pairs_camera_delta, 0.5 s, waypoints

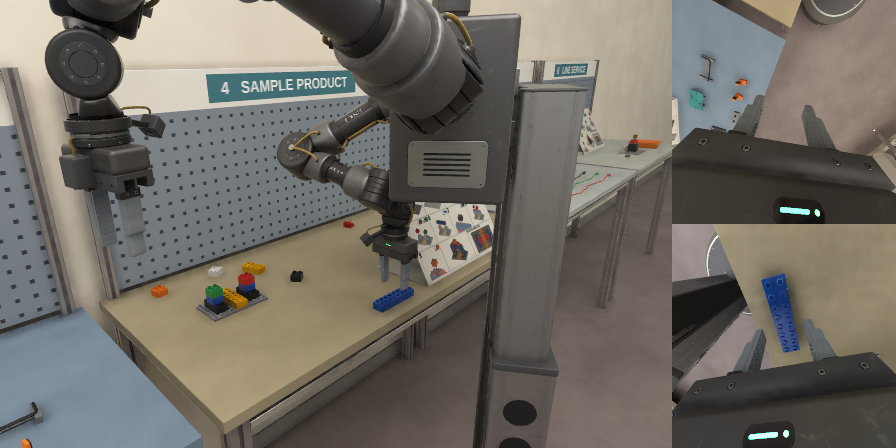R 150 146 1153, 3 95 32, -68 -22 70, 54. L -270 21 564, 2 95 32, 83 16 -54, 54. Base. Camera 575, -3 -95 -32

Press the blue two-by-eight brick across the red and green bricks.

R: position x=+0 y=+21 z=+7 rotation rx=+0.1 ry=+0.0 rz=+0.0 | L: position x=+0 y=+1 z=-1 | base forward=+0 left=+0 turn_left=+0.0
